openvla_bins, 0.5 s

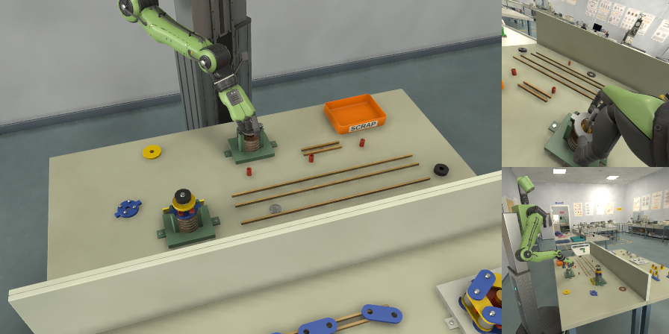R 4 -110 1308, 25 60 76, 38 66 -65, 31, tips 16 16 108, 16 78 108, 6 44 64, -10 43 57. Base. Camera 1749, -1 -69 -72

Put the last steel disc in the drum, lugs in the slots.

128 136 136 128 128 128 41 128 128 128 128 128 128 128 128 128 128 128 128 128 128 128
